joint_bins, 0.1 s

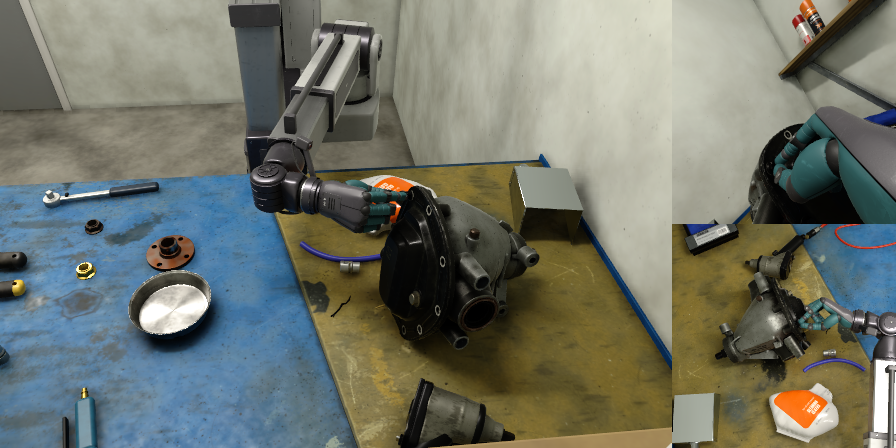R joints 108 92 163 93 -84 -21, 71 -671 1133, 97 18 -18, 24 -91 34, 0, tips 13 42 119, 17 53 120, 6 36 80, -9 31 74, -18 31 64. Torso joints 598. Camera -97 -1334 1703, 6 73 -69, 100 -8 0

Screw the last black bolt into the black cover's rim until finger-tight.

128 128 128 128 128 128 11 127 128 128 128 128 128 128 128 128 128 128 128 128 128 128 128
